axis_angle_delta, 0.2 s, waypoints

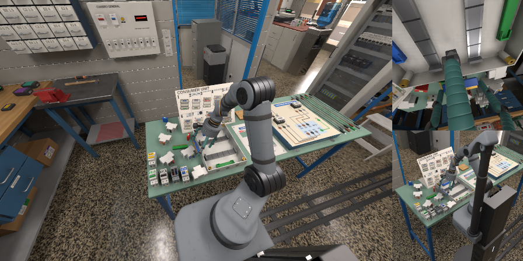R 468 -27 59, 2 34 -94, -87 -46 -18, 117. Base. Camera 16 145 734, 65 -21 -73, -30 -95 0

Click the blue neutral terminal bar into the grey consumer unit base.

position: 0.1 -0.1 -0.3; rotation: 0.98 0.07 -0.18 1.4; gripper: 11.4
